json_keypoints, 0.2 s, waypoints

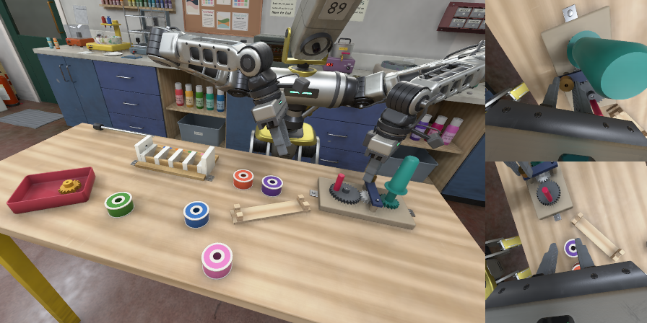R 406 -61 143, 11 43 -90, 97 -24 0, 34. L 382 183 68, 0 0 -100, 78 -63 0, 25. Base. Camera 890 -121 411, -83 -7 -56, -12 99 5
{"right": {"points": [393.4, -112.0, 250.6, 379.9, -54.1, 142.9, 432.4, -67.2, 142.8]}, "left": {"points": [381.7, 183.0, 188.3, 399.2, 168.8, 68.3, 363.9, 197.4, 68.4]}, "base": [0.0, 0.0, 0.000]}

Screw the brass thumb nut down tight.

{"right": {"points": [393.8, -111.7, 249.9, 381.3, -54.0, 142.0, 433.6, -67.9, 142.0]}, "left": {"points": [381.3, 184.9, 188.3, 381.3, 175.0, 68.3, 381.3, 195.2, 68.3]}, "base": [-0.3, 0.0, -0.001]}
